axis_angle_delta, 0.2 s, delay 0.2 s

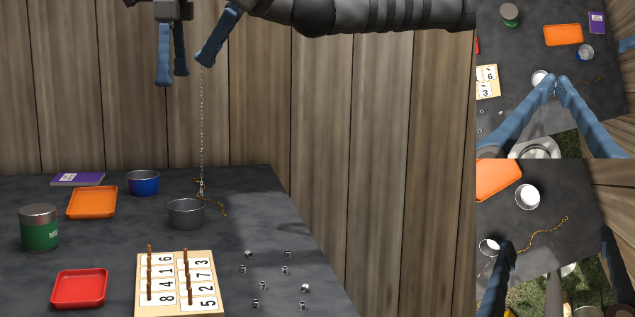R 614 -527 238, 0 0 -100, -50 -87 0, 124. L 623 -259 309, 43 -37 -82, -52 -85 11, 1. Camera 977 886 459, -33 -91 -27, -94 34 -1

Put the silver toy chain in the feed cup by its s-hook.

left position: 3.0 -1.1 0.1; rotation: -0.59 -0.42 0.69 3.5; gripper: 0.0
